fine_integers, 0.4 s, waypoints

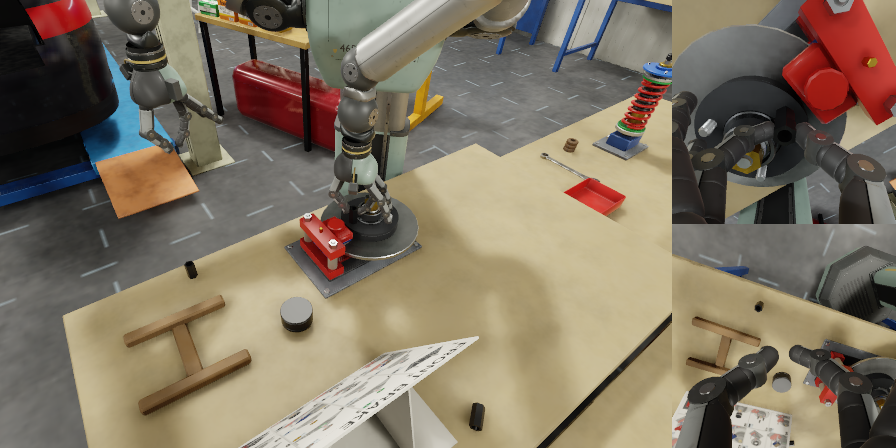R 413 -360 312, -1 0 -100, -91 41 0, 8, tips 0 -14 145, 23 102 129, 0 12 147, -23 102 130. L 342 -10 134, 1 1 -100, -3 -100 -1, 14, tips 0 17 144, 23 -79 144, 0 -14 145, -23 -78 145. Base. Camera 1030 42 707, -74 -10 -67, -14 99 1
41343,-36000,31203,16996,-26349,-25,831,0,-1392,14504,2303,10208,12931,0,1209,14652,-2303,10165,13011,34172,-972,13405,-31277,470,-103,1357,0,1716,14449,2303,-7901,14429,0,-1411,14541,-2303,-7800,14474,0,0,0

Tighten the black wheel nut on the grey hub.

41330,-35961,31263,16999,-26351,-5,862,0,-1433,14457,2303,10236,12906,0,1263,14669,-2303,10236,12951,34160,-839,13349,-27590,14607,-38,0,0,568,14022,2303,-7863,14446,0,163,13820,-2303,-7808,14467,-3,15,0
